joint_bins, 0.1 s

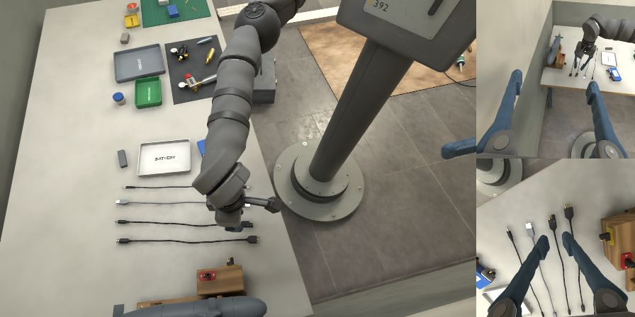R joints 80 -3 -88 33 -125 100 -126, 672 -6 60, -4 4 -100, 75 66 0, 26. L joints 36 102 -23 142 -110 41 13, 467 283 370, 76 -41 -51, -53 -84 -11, 124. Camera 789 138 713, -33 -35 -88, -69 73 -3

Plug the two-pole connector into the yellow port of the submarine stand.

126 129 128 135 127 126 134 53 128 128 128 128 128 128 128 255
